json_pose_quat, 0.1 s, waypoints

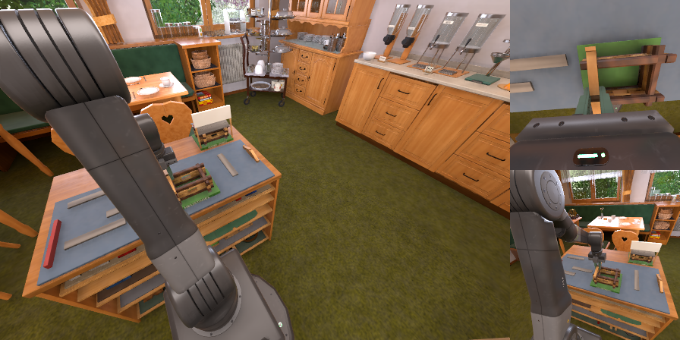R 493 -9 888, 0 0 -100, -1 -100 0, 15. Base. Camera -99 -43 1402, 61 -38 -70, -53 -85 0
{"arm": {"position": [0.493, -0.009, 0.888], "rotation": [0.002, 1.000, -0.003, -0.002], "gripper": 0.015}, "base": [0.000, 0.000, 0.000]}

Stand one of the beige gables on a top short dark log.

{"arm": {"position": [0.493, -0.009, 0.883], "rotation": [0.001, 1.000, -0.003, -0.001], "gripper": 0.009}, "base": [0.000, 0.000, -0.001]}
